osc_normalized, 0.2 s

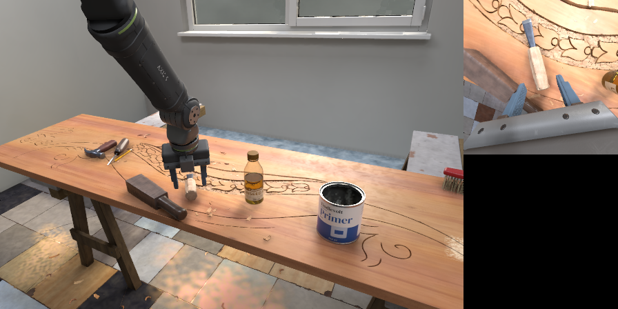R 341 587 652, 2 26 -97, 100 -8 0, 62. Camera 301 -164 1098, 18 87 -45, 97 -23 -6

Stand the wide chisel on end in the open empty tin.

[0.004, 0.036, -0.131, -0.002, 0.001, 0.015, -0.13]
